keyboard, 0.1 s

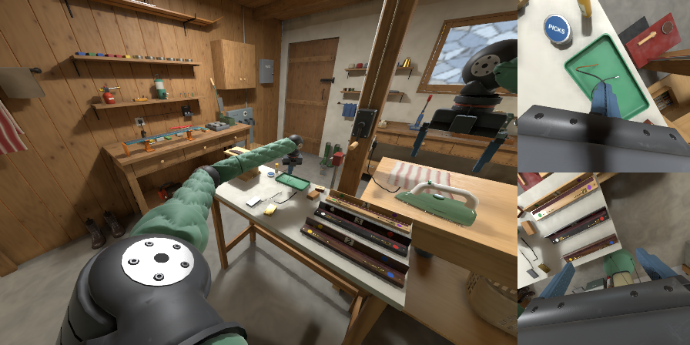R 485 191 417, 0 100 0, 64 0 -77, 110. L 190 514 941, -1 97 23, 100 0 5, 1. Camera 1449, 0 48 88, 100 1 0

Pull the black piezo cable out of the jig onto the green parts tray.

R> d1 L> d8 f9 s6 x1
